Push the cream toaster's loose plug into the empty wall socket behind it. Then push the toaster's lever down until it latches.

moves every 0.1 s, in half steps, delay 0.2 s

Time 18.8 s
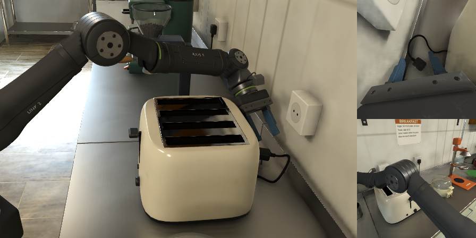C528 R568624452542567439417500444062

R503558499
R504540496
R503520495
hold
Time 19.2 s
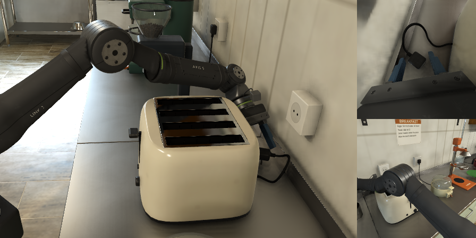C528 R568636452542567438417500444060

hold
R502500501500500500460
R502500501500500500460
R500500500500500500490
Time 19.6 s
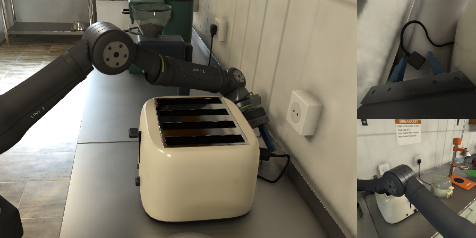C528 R569636452542567439417500444052

R500500500500500500490
R500500500500500500490
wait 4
R496482504
R489464508
R484440514509504500500
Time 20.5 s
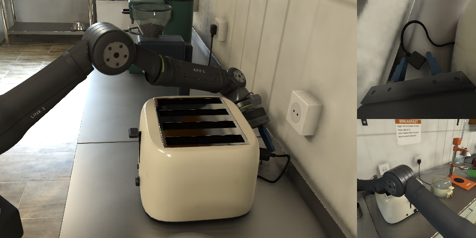C528 R568636452542567439417500444052

R480432517518512500500
R478430520540526500500
R477440524560538501500
R478438525569548501500
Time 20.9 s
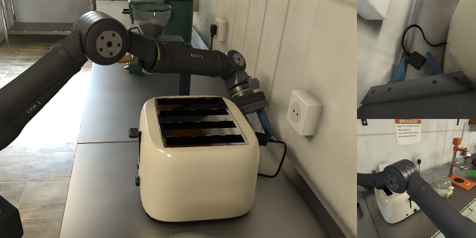C528 R564623456537575445413508452052

R478440525569552501500
R483438516568554499500
R485436508565554499500
R487440498564556501500
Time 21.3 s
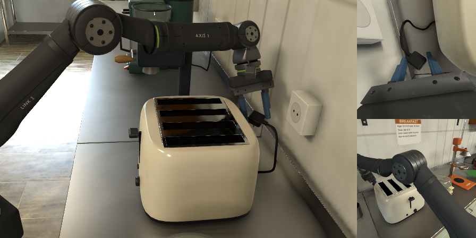C528 R560610460523595478403523494052

R491442487567560500500
R497450471564560501500
R502456461563560503500
R506466454562562502500
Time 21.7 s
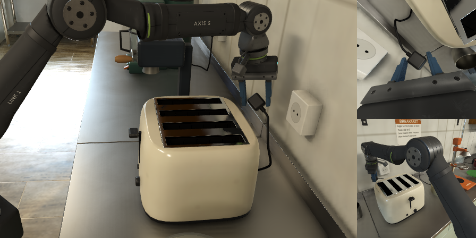C528 R558598458521597513411514543052

R507472450561562504500
R511480447561560504500
R515482445562562507500
R515484445560560506500
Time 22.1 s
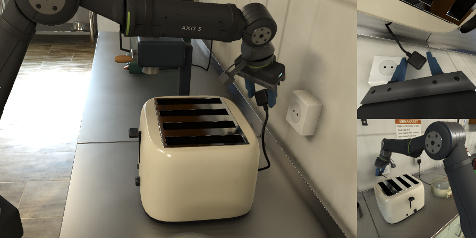C528 R560592448532585543438485577052

R516484443560560506500
R514486446555554506500
R511488452548546507500
R508490462531530505500
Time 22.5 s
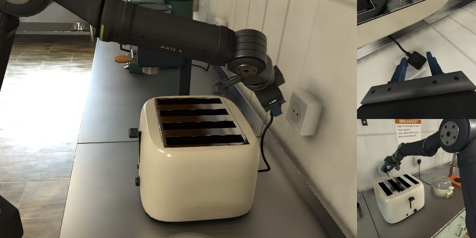C528 R563589437550565557474448581052

R505494473517516502500
R505496482
R502498492504502500500
hold
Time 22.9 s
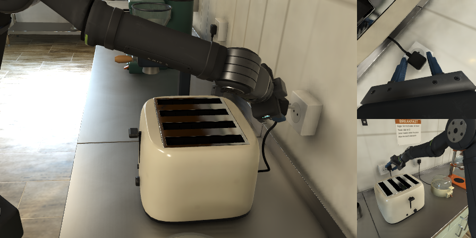C528 R564588430558556559488435575052

R501500498
hold
hold
hold
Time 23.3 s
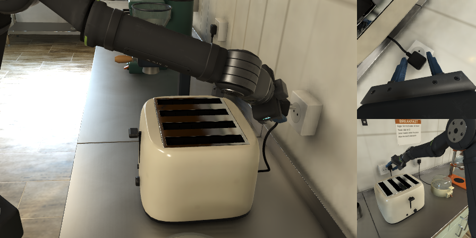C528 R565588430558556559488434574052

R500508509
R501518516
R504530527502502501500
R509536531
R516530530502500501500
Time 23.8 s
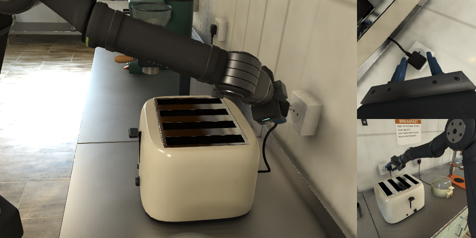C528 R565590432558556559488434574052

R522518518
R523508512
R520502505
R519500503
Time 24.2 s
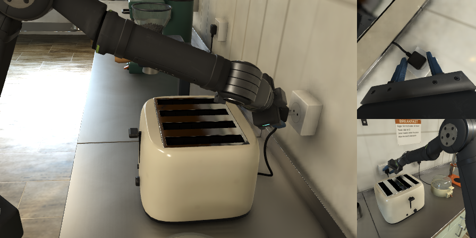C528 R569596437558556559488434574052

R521500504
R522500505
R525500504
R523500503
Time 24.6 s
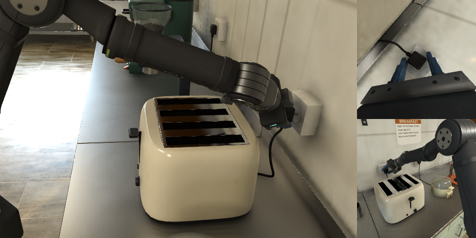C528 R572596438558556559488434574052

R525500504
R521500504
R517500502
R506500501
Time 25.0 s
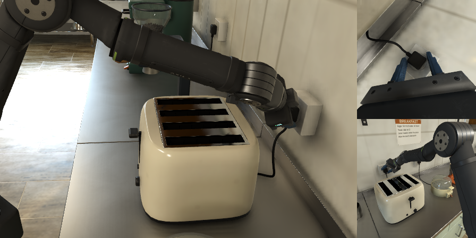C528 R574596438557556560488434574052

R496500498
R495500497
hold
hold
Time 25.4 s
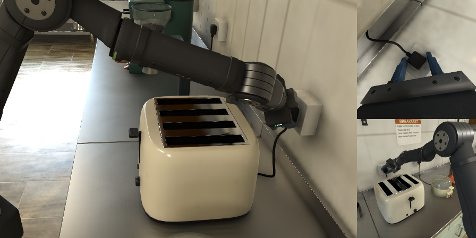C528 R574596438558556559488434574052

R500500500
hold
hold
hold
R500500500500500500515
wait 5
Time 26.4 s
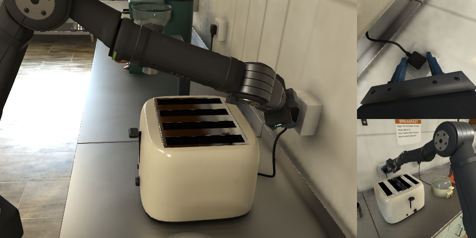C528 R574596438558556559488434574060

R494494495
R480480486
R461464476500500500493
R433452468496498503500
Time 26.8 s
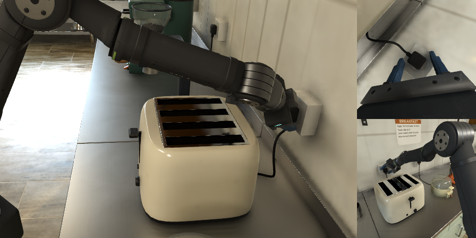C528 R573595437558556559488434574067

R407450466490494506466
R386460473482486513500
R368474482474480520470
R359484487465478525500
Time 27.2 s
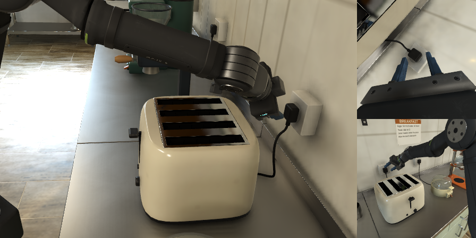C528 R558586431555560558488437576033

R359490487457480527488
R357492486450482528500
R358490484446486527500
R356488483446490522500
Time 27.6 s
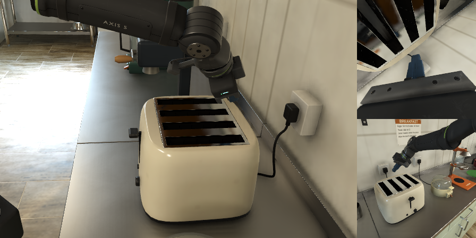C528 R529582428535581547485456588000

R361494481451494518500
R364510480456498511500
R377532482465500507500
R399558487479500505500
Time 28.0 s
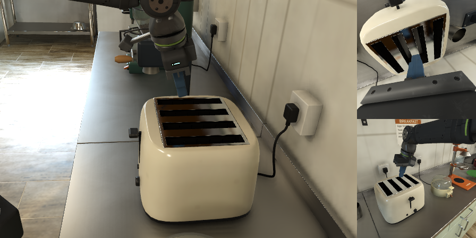C528 R500581425521596516484487598000

R428572491489500504500
R458562494
R477544497
hold
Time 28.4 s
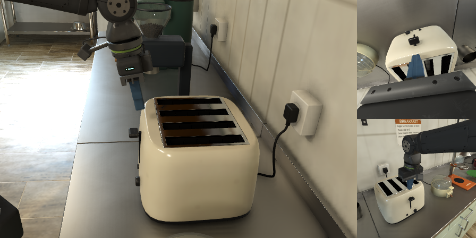C528 R481592422519598503484500599000

R498506499
hold
hold
hold
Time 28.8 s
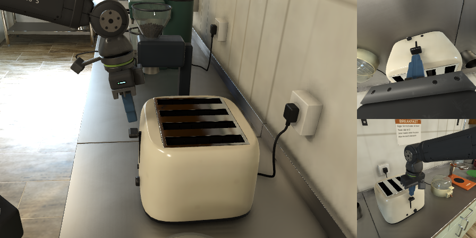C528 R479597422519598503484500599000

R500510500
R498522499
R498530499
R500536500
R500542500
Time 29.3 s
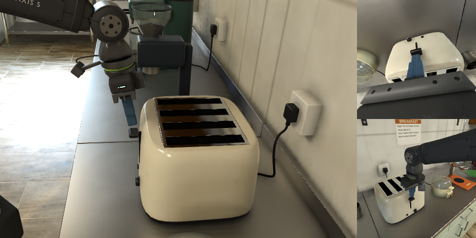C528 R479600422519598503484500599000

R500548500
R500554500
R500558500
R500560500
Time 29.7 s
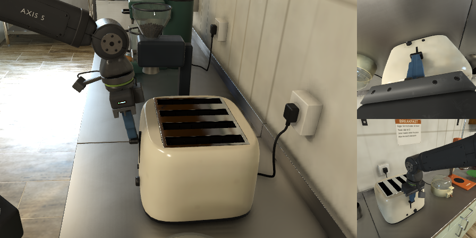C528 R479610422519598503484500599000

R500556500
R500546500
R498530499
R498518499
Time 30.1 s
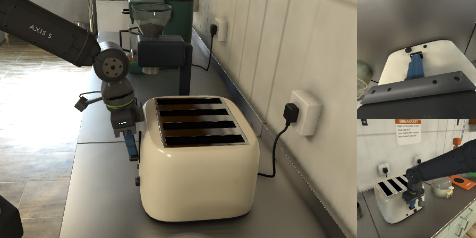C528 R479621422519598503484500599000

hold
hold
R491498500
R485476499502500505534
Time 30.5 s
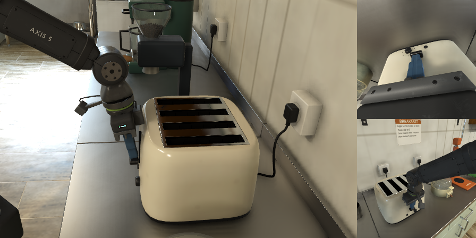C528 R480621422521598502484501599000

R481440497
R473416495501500503540
R464408495500500500540
R461414494500500500540
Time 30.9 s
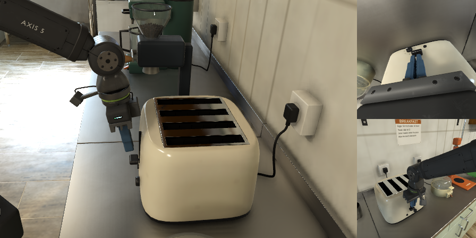C528 R476611421519598503484500599025

R465430494500500500540
R475456496499500502540
R487478498499500502526
R496492498
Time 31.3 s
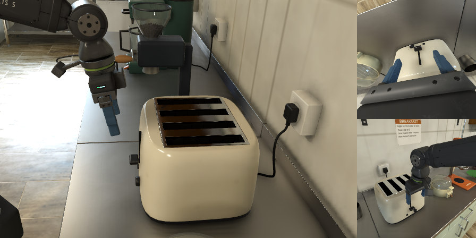C528 R469596420519598503484500599104

hold
hold
hold
hold
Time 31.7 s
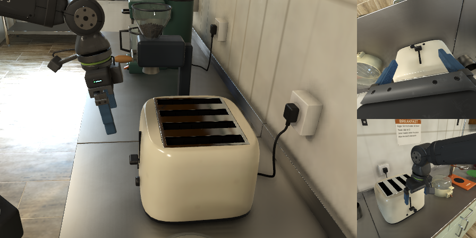C528 R468595420519598503484500599110

hold
hold
hold
hold
